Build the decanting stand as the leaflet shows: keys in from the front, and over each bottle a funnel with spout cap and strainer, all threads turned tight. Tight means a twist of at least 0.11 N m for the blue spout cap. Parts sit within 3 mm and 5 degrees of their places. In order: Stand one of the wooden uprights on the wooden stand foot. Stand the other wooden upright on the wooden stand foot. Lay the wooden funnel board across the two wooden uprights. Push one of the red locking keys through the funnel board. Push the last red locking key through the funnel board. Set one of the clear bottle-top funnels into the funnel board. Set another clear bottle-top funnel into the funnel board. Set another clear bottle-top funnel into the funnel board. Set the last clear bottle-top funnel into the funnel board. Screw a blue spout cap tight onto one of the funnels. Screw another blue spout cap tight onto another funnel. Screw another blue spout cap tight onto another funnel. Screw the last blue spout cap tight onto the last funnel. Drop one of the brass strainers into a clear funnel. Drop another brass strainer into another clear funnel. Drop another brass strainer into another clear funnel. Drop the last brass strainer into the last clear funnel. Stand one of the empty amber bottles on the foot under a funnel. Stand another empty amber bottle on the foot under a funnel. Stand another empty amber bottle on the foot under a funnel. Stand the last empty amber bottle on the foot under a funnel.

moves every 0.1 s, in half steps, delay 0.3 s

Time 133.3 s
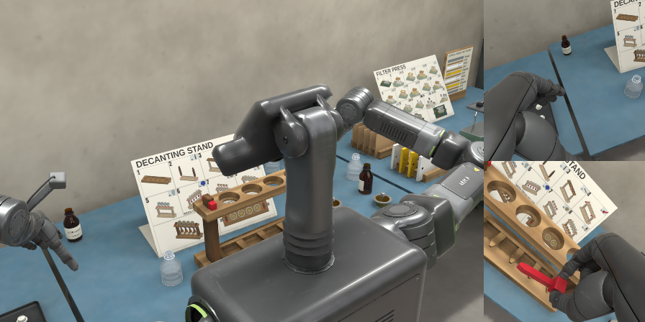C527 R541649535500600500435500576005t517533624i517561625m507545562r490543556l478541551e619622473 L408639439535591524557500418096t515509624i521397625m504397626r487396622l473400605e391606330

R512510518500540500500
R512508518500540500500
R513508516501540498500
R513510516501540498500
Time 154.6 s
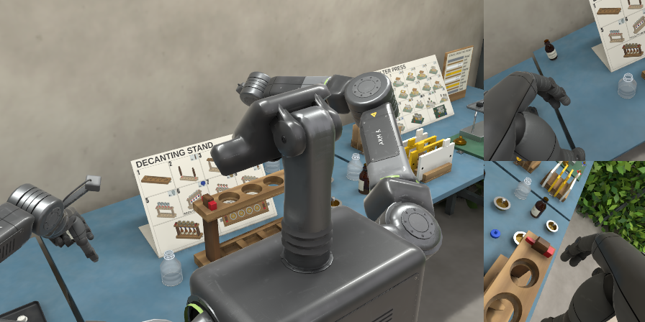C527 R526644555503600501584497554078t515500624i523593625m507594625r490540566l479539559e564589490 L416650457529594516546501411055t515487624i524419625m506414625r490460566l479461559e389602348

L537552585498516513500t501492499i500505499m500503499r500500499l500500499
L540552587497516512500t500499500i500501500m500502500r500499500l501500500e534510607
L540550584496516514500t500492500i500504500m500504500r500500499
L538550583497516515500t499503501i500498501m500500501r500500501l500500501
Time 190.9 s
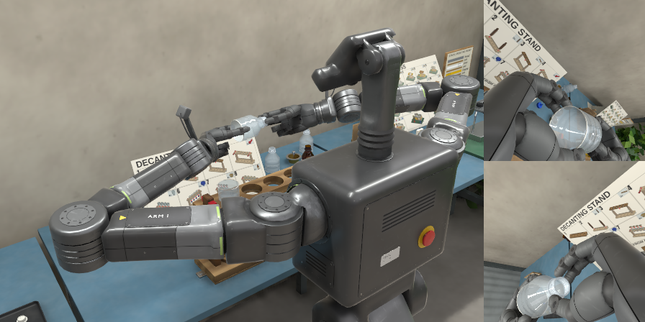C527 R510621547417500444448538577022t515528624i523565625m506564625r490543556l478542551e640614562 L491621534581499559554463425049t515489625i524426625m506425625r490459556l478459552e427618420

Ri500503500m500503500
Rr500500503l500500503
Rr500500502l500500502
R511498505r500500502l500500502 L505500503497502508500
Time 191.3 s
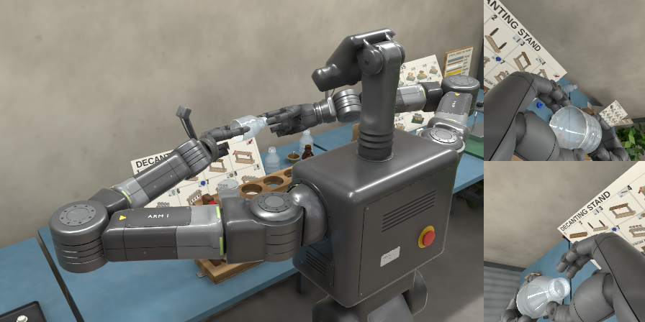C527 R510621547417500444448538577038t515520624i524573625m506573625r490541561l478540556e640614562 L491621534581499559554463424049t515489625i524426625m506425625r490457556l478458551e427618420

R531500518 L511504509495508521500
R542500528505498496500r500500502 L514506514495514528500
R539502531510498492500r500499501 L514506514497514527500
R533504530515498488500 L514506512497510522500
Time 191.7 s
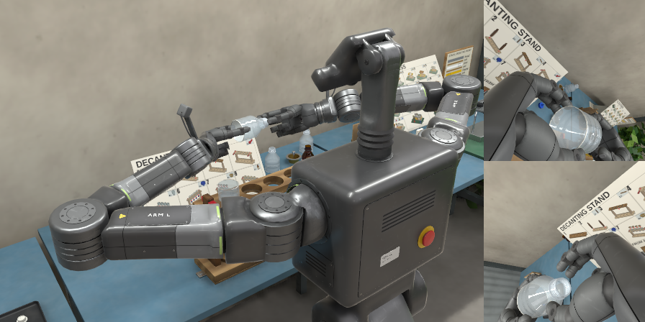C527 R511621548417500444448538576040t515519624i524574625m506574625r490541565l478539559e641614561 L492621534582502558554464424049t515489625i524426625m506425625r490457556l478458551e427617421

R530508527519496486500 L511506512496510524500
R527510525524494482500 L513508513495512528500e510448528
R528512526527492477500 L515508517495514533500
R528514526529492474500 L519508518495516535500
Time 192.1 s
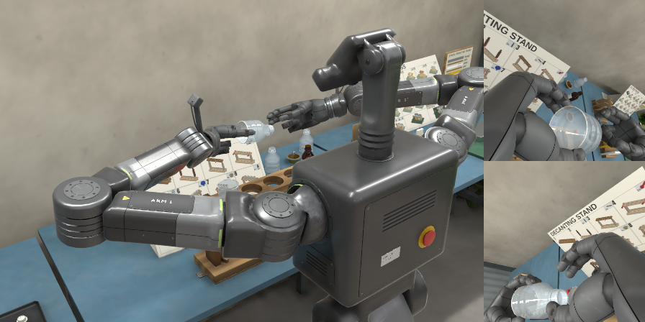C527 R519622554418509443449535579040t515519624i524574625m506574625r490540566l478539559e648607556 L495624537585519550553472420049t515489625i524426625m506425625r490457556l478458551e428609425

R527514528528492476500 L519508518495516535500
R527512528530492477500 L518508517494516534500
R527514528530494477500 L518508517494516534500
R527512525530494477500 L519508518495516535500e523458542
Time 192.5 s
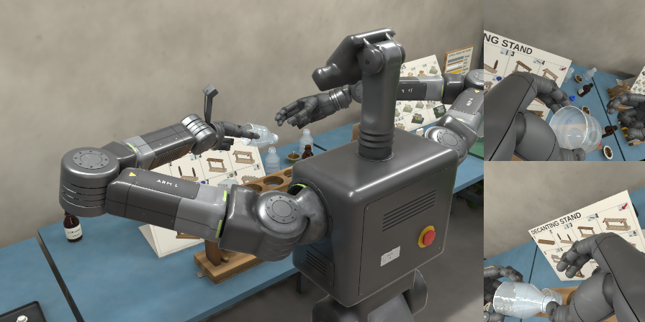C527 R525626560424532443450528582040t515519624i524574625m506574625r490540566l478539559e651608553 L498627540582540540550481416049t515489625i524426625m506425625r490457556l478458551e430598432

R527512525530494477500 L519510518495516535500e526460544
R525514524528492476500 L520510516497514534500
R524514526528492476500 L520508516497514534500
R525514524530494477500e499486497 L519508518495516533500
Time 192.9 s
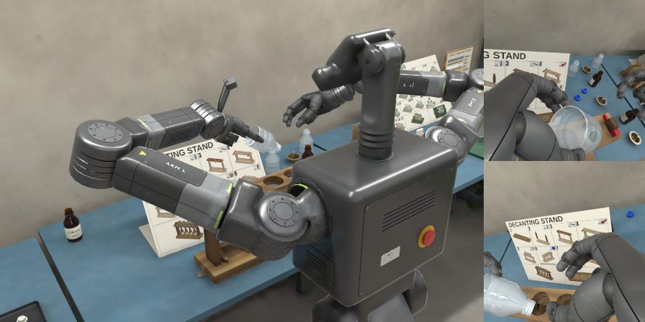C527 R531630566434555449449518584040t515519624i524574625m506574625r490540566l478539559e652608553 L502630544574561529544489411049t515489625i524426625m506425625r490457556l478458551e434589441

R525514524530494477500 L519508518494516534500
R525514524528494476500 L519510515495514535500
R525514524528494476500 L522510514495514535500
R523514523527494477500 L520510516495516535500
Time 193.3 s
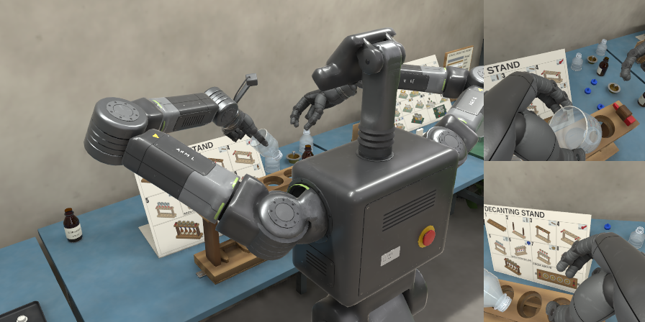C527 R537634572448575460448509585040t515519624i524574625m506574625r490540566l478539559e652606552 L505633548560578519535495407049t515489625i524426625m506425625r490457556l478458551e440583450

R518512517522494481500 L520510516497516534500e543472543
R509506508514496490500 L520510516497516534500e547472541
L522512514495516533500e549476542
L522512514494516534500
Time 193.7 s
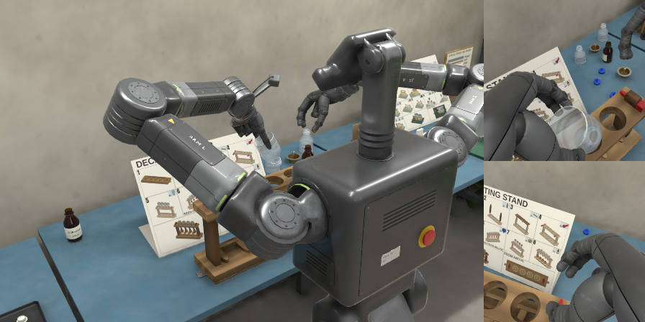C527 R543638578463589473444502583040t515519624i524574625m506574625r490540566l478539559e651605552 L509636551539591510525500403049t515489625i524426625m506425625r490457556l478458551e447577459

L522512514495516535500
L522518514497514534500
L518528512497512529500
L510536507499508516500
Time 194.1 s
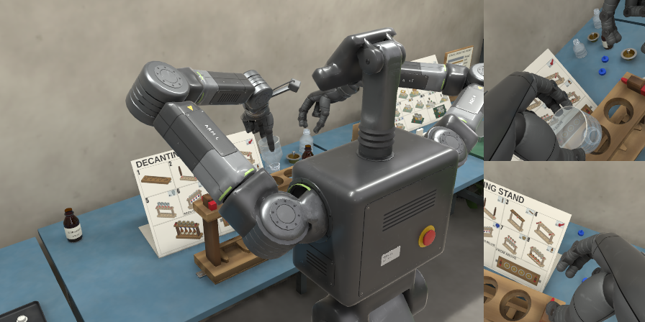C527 R544639579465591476443500582040t515519624i524574625m506574625r490540566l478539559e651605552 L513639554517598503514500401049t515489625i524426625m506425625r490457556l478458551e457572468

L503536499498504506500
R498498496 L498522496
hold
hold
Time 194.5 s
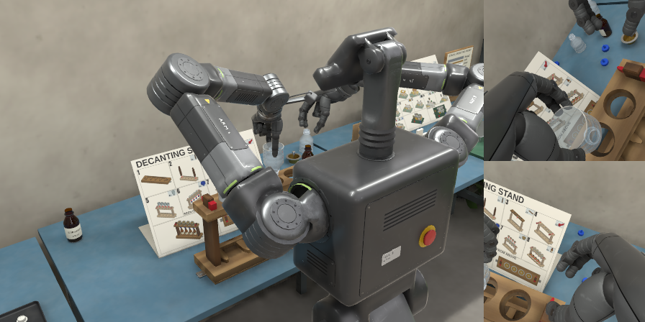C527 R544639579465591476443500582040t515519624i524574625m506574625r490540566l478539559e651604553 L516645557500600500506500400049t515489625i524426625m506425625r490457556l478458551e465571476

hold
hold
hold
R498498496 L498496496
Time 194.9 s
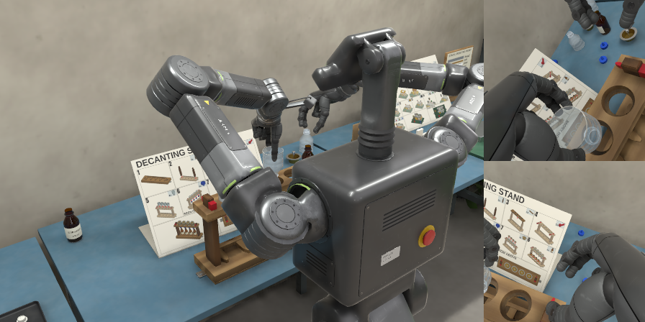C527 R544639579465591476443500582040t515519624i524574625m506574625r490540566l478539559e651604553 L515647557500600500506500400049t515489625i524426625m506425625r490457556l478458551e465572477

hold
L498498496
hold
hold
L498512499e507500507
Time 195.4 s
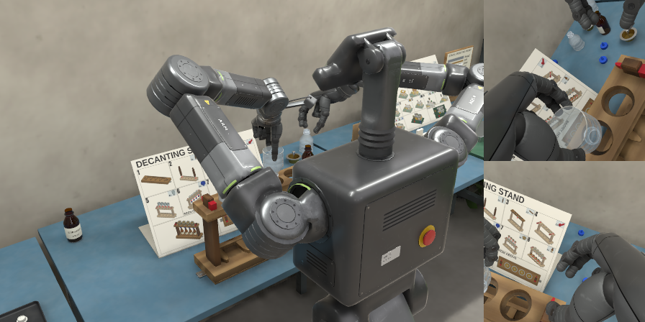C527 R544639579465591476443500582040t515519624i524574625m506574625r490540566l478539559e651604553 L515647557500600500506500400049t515489625i524426625m506425625r490457556l478458551e465572477

L499528502
L499538502498500499500
L499540502e494530520
L497538501e488538521
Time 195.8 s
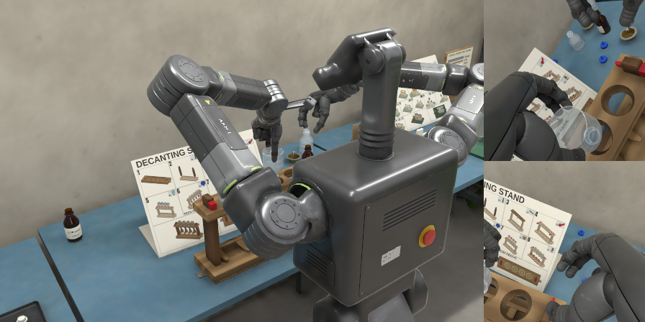C527 R544639579465591476443500582040t515519624i524574625m506574625r490540566l478539559e651604553 L515649557500600499506499400049t515489625i524426625m506425625r490457556l478458551e465572477

L498538499499498502500e489534519
L499530497e497522515
L499524497500500500500e502514511
L499514497
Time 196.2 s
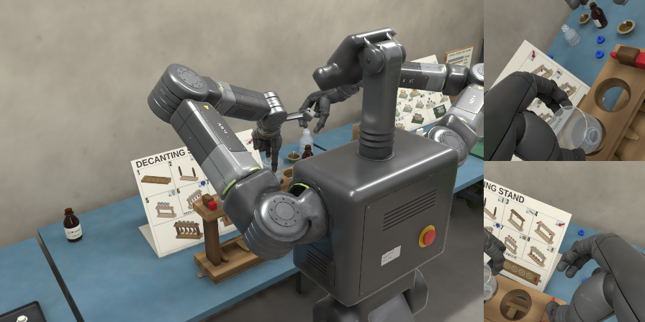C527 R544639579465591476443500582040t515519624i524574625m506574625r490540566l478539559e651604553 L515657558501600498506498400049t515489625i524426625m506425625r490457556l478458551e464578481

hold
hold
hold
Lt501493500i499503500m500503500
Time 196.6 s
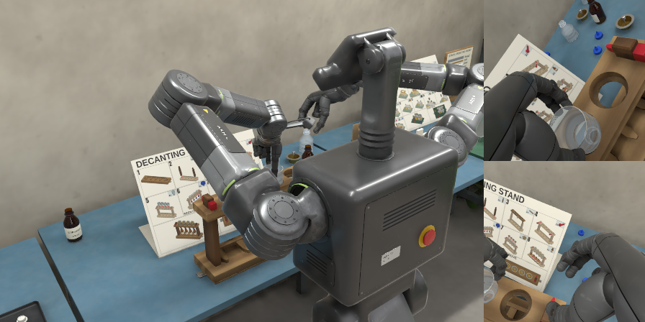C527 R544639579465591476443500582040t515519624i524574625m506574625r490540566l478539559e651604553 L515662558500600498506498400049t515489625i524426625m506425625r490457556l478458551e464581483

L499498497t499500500i500501500m500501500
Lt500501500i500499500m500499500
Lt500501500i500498500m500498500
Lt500501500i500498500m500498500
Lt500502500i500497500m500497500
Lt500507500i500489500m500490500r500502504l500502503
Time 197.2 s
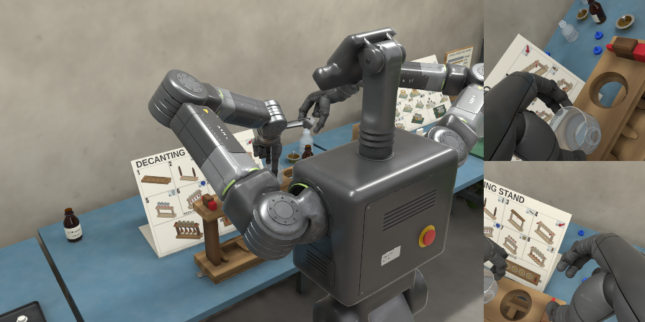C527 R544639579465591476443500582040t515519624i524574625m506574625r490540566l478539559e651604553 L515662558500600498506498400053t515492625i524424625m506424626r490457556l478458551e464581483

Lt500508500i500487500m500488500l500501503
Lt500504500r500502507l501502506
Lt500499500l500501504
L499486497l500500503
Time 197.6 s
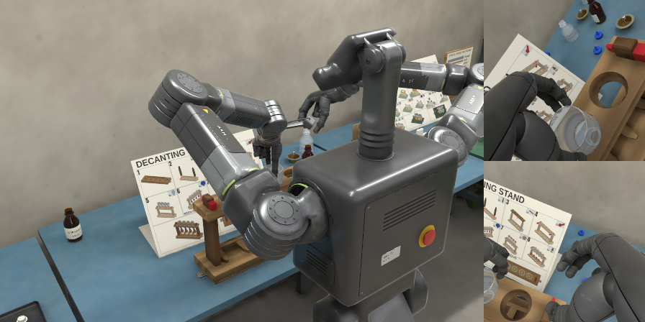C527 R544639579465591476443500582040t515519624i524574625m506574625r490540566l478539559e651604553 L515662558500600498506498400065t515496625i524416626m506416626r490458558l478459552e464581483

L498462496r500500502l500500502
L480446487502496497500r500500502
L450448467503490492500r500500502
L424460449504484486500r500500502l501500501e439484423
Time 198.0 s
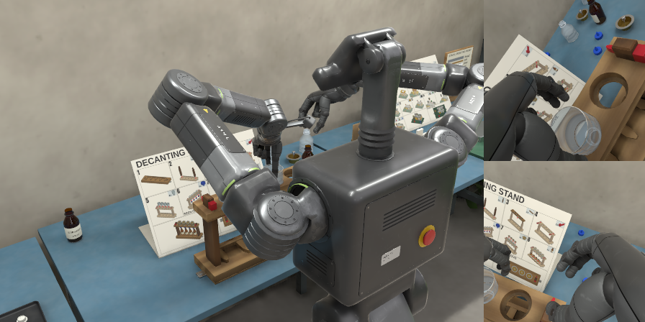C527 R544639579465591476443500582040t515519624i524574625m506574625r490540566l478539559e651604553 L515661558501600498506498400072t515497625i524410626m506410626r490459563l478460557e464581483

L410470440506480484500e432490408
L405478436506478484500e430502403
L406480435506480484500l500501501e432514397
L407480438506480484500e438520391
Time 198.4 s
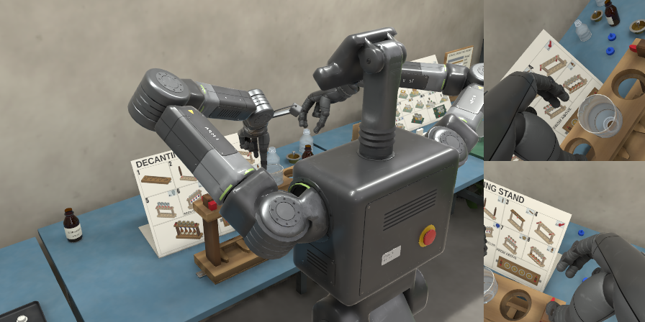C527 R544639579465591476443500582040t515519624i524574625m506574625r490540566l478539559e651604553 L505651551507600501514500401072t515497625i524410625m506410626r490460566l479460559e456577472

L409478439506480484500e447526389
L407480438506480484500e455532388
L405480436506480484500e463536383
L408480436506480484500e470544386
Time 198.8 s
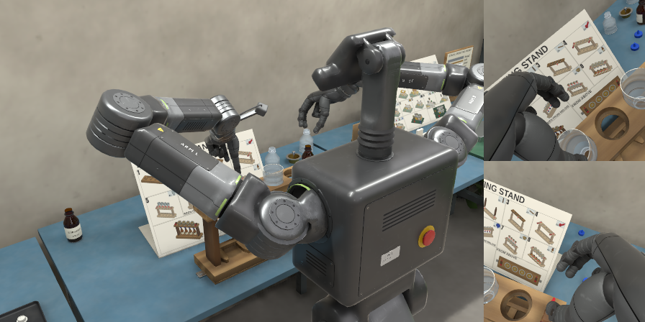C527 R544639579465591476443500582040t515519624i524574625m506574625r490540566l478539559e651605552 L486647539518598507529502404072t515497625i524410625m506410626r490460566l479461560e442579450

L407480438506480484500e480550390
L410480440506480484500e488552396
L415482443504480486500
L429484452503484488500
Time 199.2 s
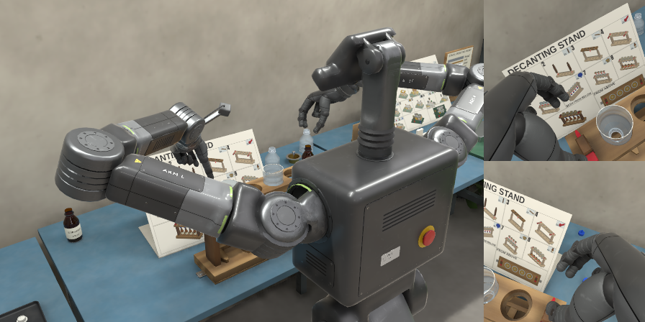C527 R544639579465591476443500582040t515519624i524574625m506574625r490540566l478539559e651605552 L467643526527595515543502410072t515497625i524410625m506410626r490460566l479461560e434587427

L445488463504488491500
L465492477502492494500
hold
hold
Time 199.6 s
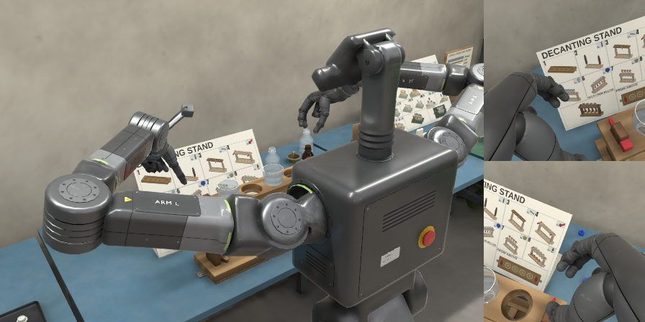C527 R543639578465591476443500582040t515519624i524574625m506574625r490540566l478539559e651605552 L451640515534591523554501416072t515497625i524410625m506410626r490460566l479461560e432598407

L501498503
hold
B500497503
B499490512
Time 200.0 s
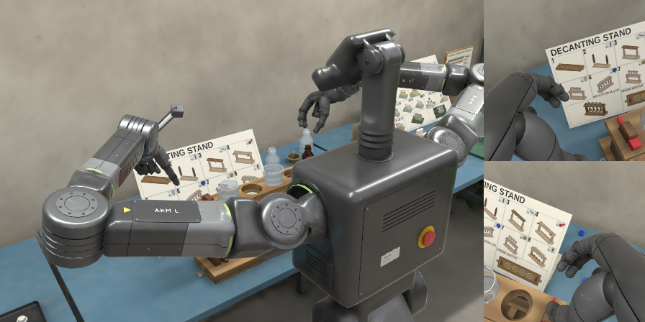C527 R543639578465591476443500582040t515519624i524574625m506574625r490540566l478539559e651605552 L448639513535590524556500417072t515497625i524410625m506410626r490460566l479461560e433601403

B499478526
B499466540
B500455551
B500448560
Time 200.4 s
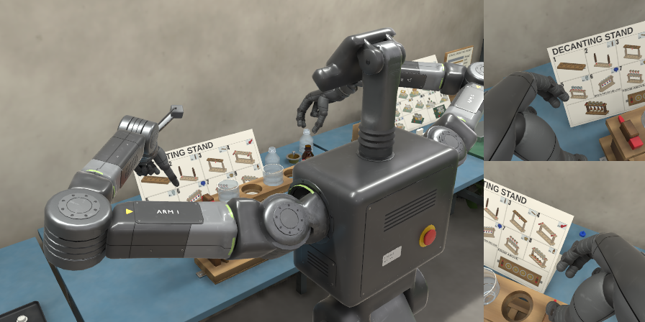C527 R542639579466591476442500581040t515519624i524574625m506574625r490540566l478539559e651605554 L448639512535590525558500419072t515497625i524410625m506410626r490460566l479461560e435601403

B500442566
B500439571
B500439572
B500441569
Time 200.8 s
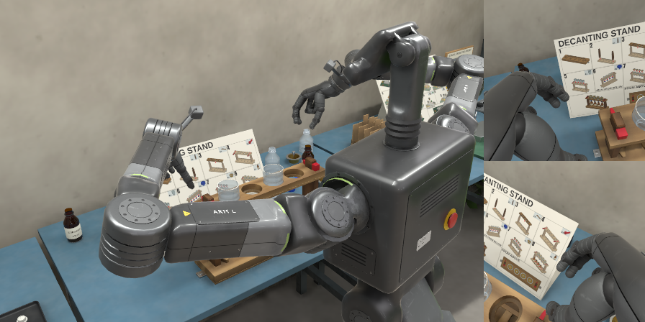C527 R540639587469591471430499571040t515519624i524574625m506574625r490540566l478539559e651605576 L458639506530591530570500429072t515497625i524410625m506410626r490460566l479461560e457601396

B500444565
B500452556
L497500499 B500461546
B499471534
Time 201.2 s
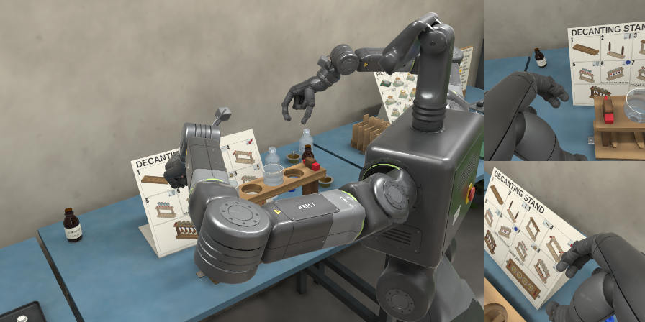C527 R534639595476591465417500555040t515519624i524574625m506574625r490540566l478539559e644605608 L469639499524590535583500444072t515497625i524410625m506410626r490460566l479461560e492601392

B499482522
hold
hold
hold
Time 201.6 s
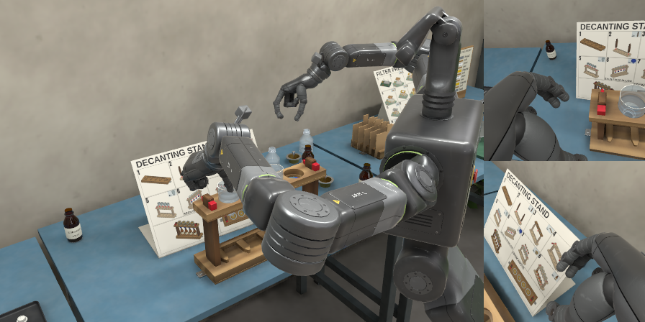C527 R529639601481591462410500545040t515519624i524574625m506574625r490540566l478539559e636604629 L477639498519591538589500455072t515497625i524410625m506410626r490460566l479461560e516602393

hold
hold
hold
hold
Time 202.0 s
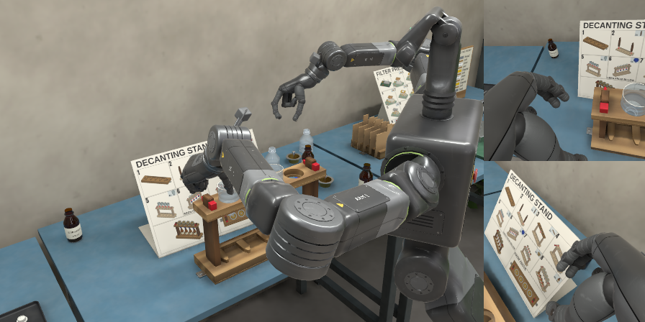C527 R528639599481591463410500544040t515519624i524574625m506574625r490540566l478539559e635604631 L477639496519590538590500456072t515497625i524410625m506410626r490460566l479461560e518602393

hold
hold
R498512519504504498500t500498500i500502500m500502500
R495528543506508495500
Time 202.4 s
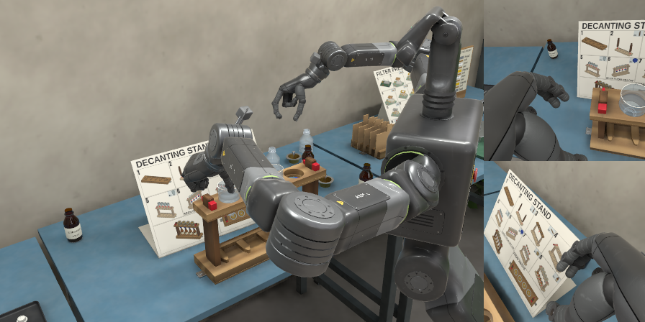C527 R529639601481591462410500544040t515519624i524574625m506574625r490540566l478539559e635605631 L477639497519591538590500456072t515497625i524410625m506410626r490460566l479461560e518601393

R493542566507514492500m500502500
R490550579509516491500
R489558589511518490500
R488560591512518489500
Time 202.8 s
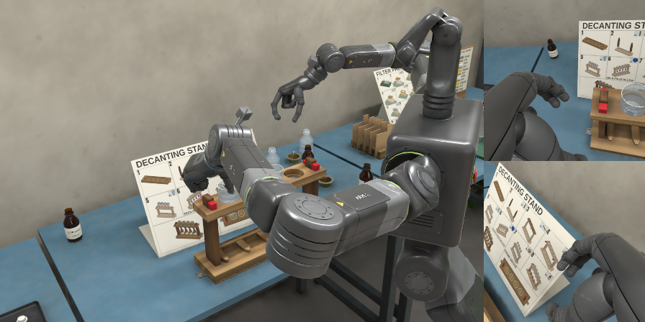C527 R528643606482592465412501547043t515518624i524576625m506576625r490540566l478539559e635605631 L477639496519591538590500456072t515497625i524410625m506410626r490460566l479461560e518601393

R489558590512518489500e477500503
R489558590513518491500e474496502
R489558590513520491500
R489560589512520489500
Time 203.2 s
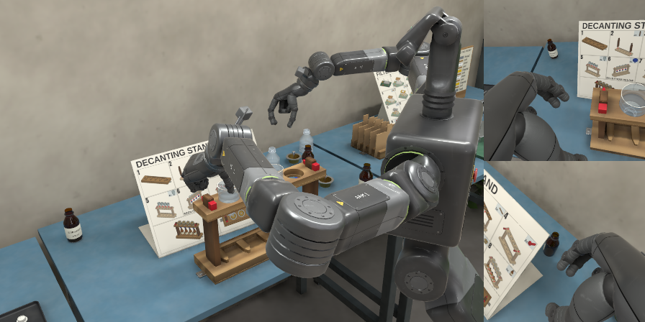C527 R526655625485596474419503558043t515518624i524576625m506576625r490540566l478539559e632607631 L477639497519591538590500456072t515497625i524410625m506410626r490460566l479461560e518601393

R489560590512520489500
R488560591512518489500
R488558591513518491500e452520502
R489558589513518491500e445524501
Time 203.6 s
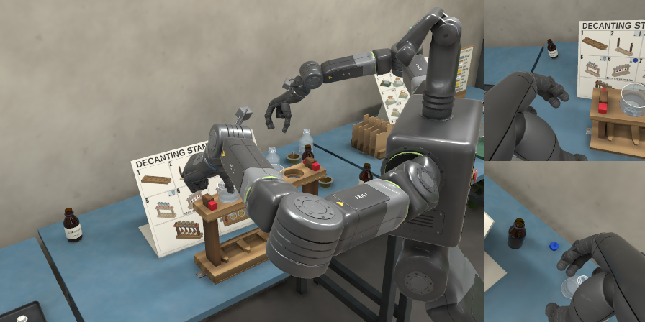C527 R523668644490598484428504569043t515518624i524576625m506576625r490540566l478539559e626607632 L477639497519591538590500456072t515497625i524410625m506410626r490460566l479461560e518601393

R491556585513518491500e445524498
R490550579512516492500
R491540563510514493500
R493528544507510496500
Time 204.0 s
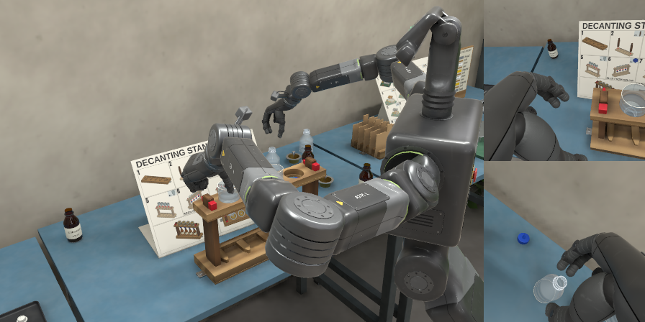C527 R521681663496600494437502578043t515518624i524576625m506576625r490540566l478539559e615610632 L477639497519591538590500456072t515497625i524410625m506410626r490460566l479461560e518601393

R496512522
R501502506502502499500
R502496499
hold
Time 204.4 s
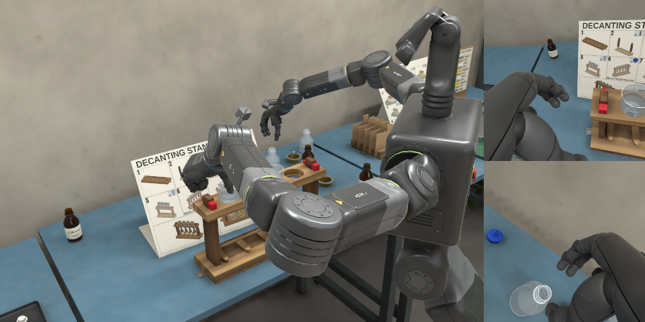C527 R520689676500600499444501583043t515518624i524576625m506576625r490540566l478539559e605614631 L477639497519591538590500456072t515497625i524410625m506410626r490460566l479461560e518601393

R502500499
R502516499
R502534499
R504546498
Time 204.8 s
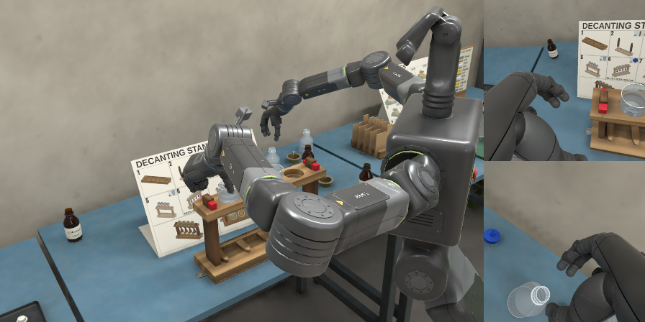C527 R520689676500600500444500583043t515518624i524576625m506576625r490540566l478539559e604615631 L477639497519591538590500456072t515497625i524410625m506410626r490460566l479461560e518601393

R504546498
R504542498
R502534499
R500516500
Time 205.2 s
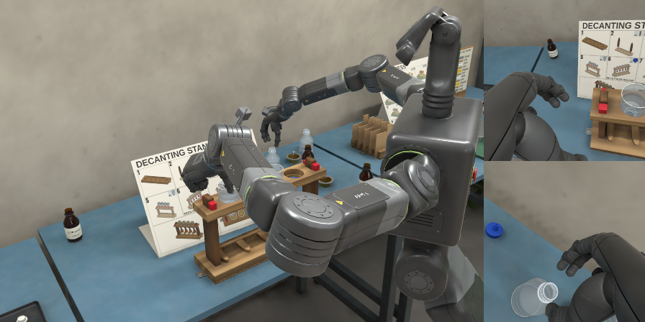C527 R520696676500600500445501583043t515518624i524576625m506576625r490540566l478539559e603618631 L477639497519591538590500456072t515497625i524410625m506410626r490460566l479461560e518601393

R502504499
hold
hold
hold
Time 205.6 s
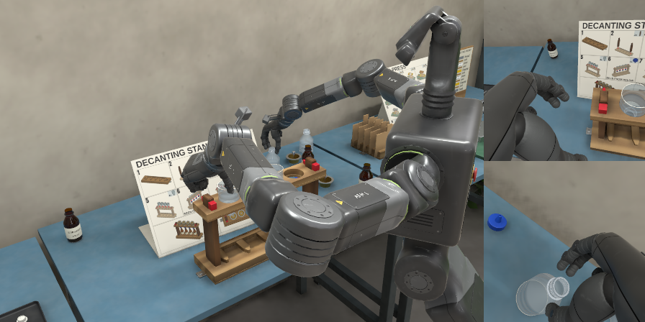C527 R520702676500600500444500583043t515518624i524576625m506576625r490540566l478539559e601621630 L477639497519591538590500456072t515497625i524410625m506410626r490460566l479461560e518601393

hold
hold
R503496501
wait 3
Rt500505500i500496500m500495500
hold
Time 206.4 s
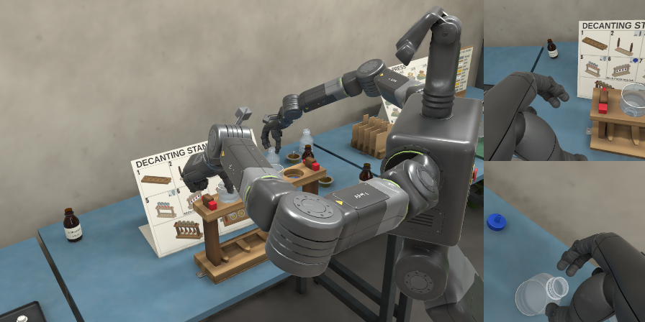C527 R520702676500600500444500583043t515518624i524576625m506576625r490540566l478539559e601621630 L477639497519591538590500456072t515497625i524410625m506410626r490460566l479461560e518601393

Rt500505500i500496500m500495500
Rt500504500i500496500m500495500
Rt500503500i500496500m500495500
Rt500503500i500496500m500495500
Rt499504500i500496500m500495500
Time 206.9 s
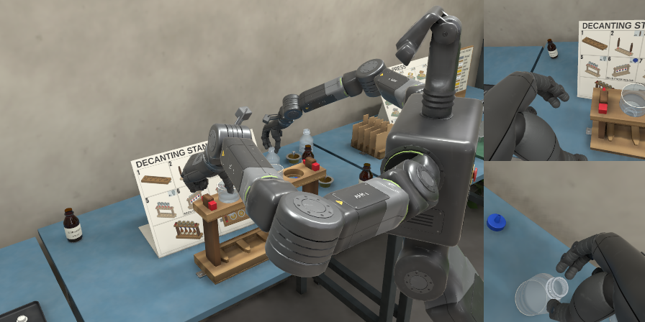C527 R520702676500600500444500583034t515523624i524572625m506571625r490540566l478539559e601621630 L477639497519591538590500456072t515497625i524410625m506410626r490460566l479461560e518601393

Ri500496500m500495500
Rt500504500i500496500m500495500
Rt500504500i500496500m500495500
Rt500499500i500496500m500499500
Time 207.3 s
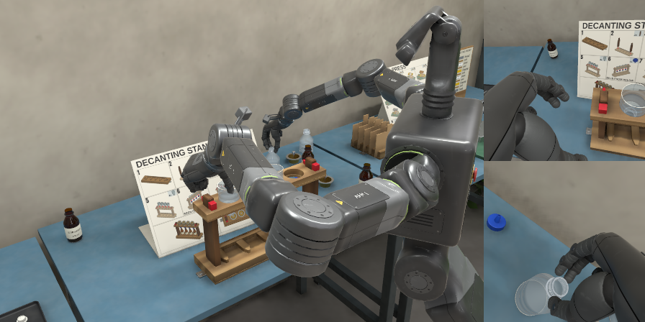C527 R520702676500600500444500583024t515527624i524567625m506565625r490540566l478539559e601621630 L477639497519591538590500456072t515497625i524410625m506410626r490460566l479461560e518601393

Rt500499500i500498501
Rt501507499i500499500m500497499
Rt501513497i499498499m500494498r500500497l501500498
hold
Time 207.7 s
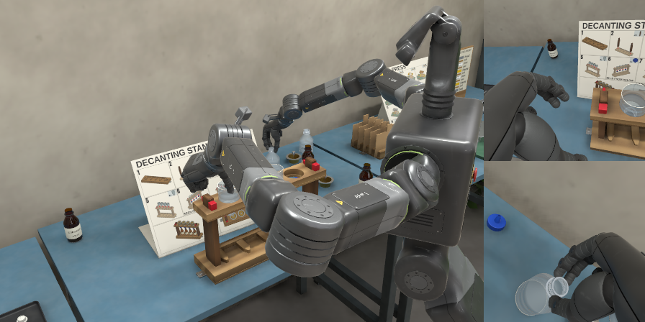C527 R520702676500600500444500583020t515527625i524563625m506561626r490540566l478539559e601621630 L477639497519591538590500456072t515497625i524410625m506410626r490460566l479461560e518601393

Rt501511497i499495498m499493497r500500497l501501497
R499484498r500500497 L506498504505500497500
R499460498i500494498r500500497l500500498 L514498511513498491500
R502428499t500511497r500500497l500500498 L522498516520498486500
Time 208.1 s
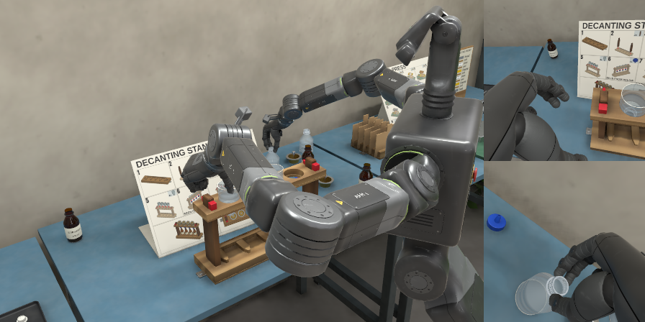C527 R520702676500600500444500583018t515530624i523564625m507561626r490540563l479539557e601621630 L477639497519591538590500456072t515497625i524410625m506410626r490460566l479461560e518601393

R504406498497500504500 L527498518521498485500
R504392498496498504500r500501497l500501498e526454503 L527496518522498487500
R503388501494498505500 L525496519522498487500
R503386501493498504500 L523498520523498484500
